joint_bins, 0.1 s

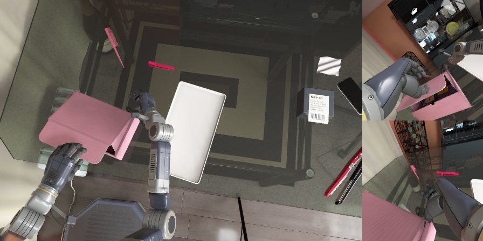R joints 33 34 -41 66 62 -46 14, 638 -127 814, 11 76 -64, 99 -15 0, 34, tips 15 22 124, 21 72 125, 4 71 126, -12 72 121, -27 74 110. L joints -51 7 -9 131 -43 -76 30, 385 -39 996, 57 -16 -81, -78 22 -59, 28, tips 15 -26 124, 21 -68 125, 4 -70 125, -13 -68 121, -27 -70 109. Torso joints 543. Base. Camera 282 -375 1919, 26 3 -96, 10 -99 -1

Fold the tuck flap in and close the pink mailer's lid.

128 128 128 128 128 128 128 90 128 128 128 128 128 128 128 128 128 128 128 128 128 128 128 126 110 126 128 107 149 148 35 129 119 125 128 132 126 128 130 127 128 128 128 128 128 128 128 128 128 128
